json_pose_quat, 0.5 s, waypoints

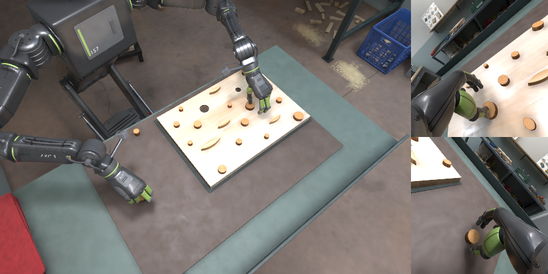R 554 -269 57, 3 0 -100, 98 18 3, 47, tips 15 16 124, 24 78 125, 6 78 125, -10 40 66, -22 39 59. L 625 269 72, 9 -2 -100, -98 18 -9, 45, tips 15 -17 125, 24 -77 126, 6 -77 125, -9 -40 66, -21 -39 59. Base. Camera 921 -352 937, -34 38 -86, 74 67 0
{"right": {"position": [0.554, -0.269, 0.057], "rotation": [0.011, 0.642, 0.767, 0.012], "gripper": 0.047, "thumb": [0.015, 0.016, 0.124], "index": [0.024, 0.078, 0.125], "middle": [0.006, 0.078, 0.125], "ring": [-0.010, 0.040, 0.066], "little": [-0.022, 0.039, 0.059]}, "left": {"position": [0.625, 0.269, 0.072], "rotation": [0.030, -0.641, 0.766, -0.035], "gripper": 0.045, "thumb": [0.015, -0.017, 0.125], "index": [0.024, -0.077, 0.126], "middle": [0.006, -0.077, 0.125], "ring": [-0.009, -0.040, 0.066], "little": [-0.021, -0.039, 0.059]}, "base": [0.000, 0.000, 0.000]}

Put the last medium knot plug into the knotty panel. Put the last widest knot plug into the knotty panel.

{"right": {"position": [0.552, -0.269, 0.059], "rotation": [0.012, 0.642, 0.767, 0.013], "gripper": 0.048}, "left": {"position": [0.572, 0.197, 0.082], "rotation": [0.029, -0.605, 0.795, -0.035], "gripper": 0.030, "thumb": [0.015, -0.026, 0.124], "index": [0.024, -0.069, 0.125], "middle": [0.006, -0.070, 0.125], "ring": [-0.010, -0.041, 0.066]}}
